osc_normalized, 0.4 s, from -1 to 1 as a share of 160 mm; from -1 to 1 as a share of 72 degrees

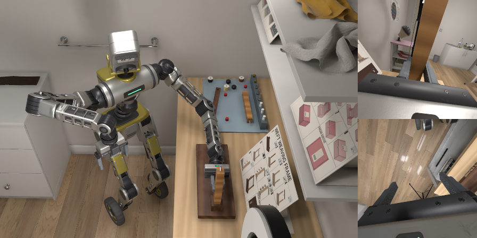R 376 -275 288, 0 0 -100, 0 100 0, 110. L 693 44 166, 79 -62 0, -62 -79 0, 30. Base. Camera 1322 -649 1437, -58 44 -68, 61 80 0

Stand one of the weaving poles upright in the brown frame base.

[0.000, 0.000, 0.000, 0.000, 0.000, 0.000, -1.00, 0.003, 0.001, -0.003, 0.000, 0.000, 0.000, 0.17, 0.000, 0.000, 0.000]
